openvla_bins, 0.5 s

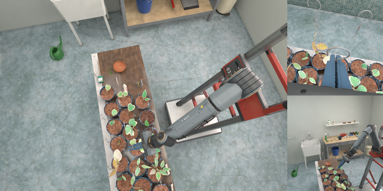R -71 317 1002, -68 38 63, -25 -92 29, 2. Camera 1543, -1 -31 -95

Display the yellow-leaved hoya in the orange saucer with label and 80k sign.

127 110 74 128 128 128 6
